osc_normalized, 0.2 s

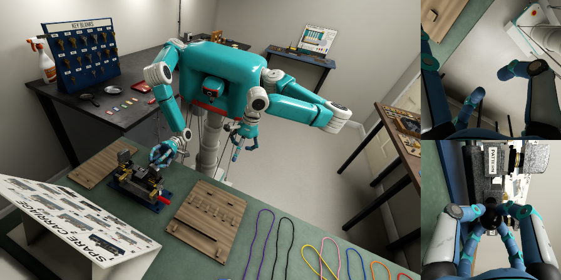R 555 -17 70, 100 2 0, 2 -71 70, 25, tips 0 -19 123, 19 0 123, 0 19 123, -19 0 123. L 374 271 170, 1 0 -100, 0 -100 0, 27, tips 0 20 111, 95 0 110, 0 -20 111, -96 0 109. Base. Camera 964 349 661, -72 -26 -64, -44 89 14

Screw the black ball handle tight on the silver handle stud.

[0.003, -0.001, 0.001, 0.675, 0.012, -0.001, 0.86, 0.000, 0.013, -0.007, -0.018, 0.000, -0.011, 0.000, -0.016, -0.011, 0.014, 0.000, -0.009, 0.000, 0.000, 0.000, 0.000, 0.000, 0.000, 0.58, 0.000, 0.000, 0.000, 0.000, 0.000, 0.000, 0.000, 0.000, 0.000, 0.000, 0.000, 0.000, 0.000, 0.000, 0.000]
